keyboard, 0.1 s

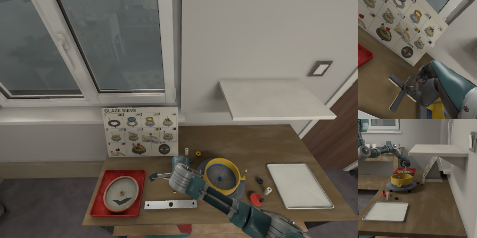R -9 696 340, 0 100 7, -4 -7 100, 0, tips 18 35 106, 19 55 108, 6 44 67, -10 40 59, -21 40 53. Base. Camera 821, 0 71 71, 100 0 0

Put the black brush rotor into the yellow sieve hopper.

> d6 r22 middle 0 0 -1 little 0 1 -1
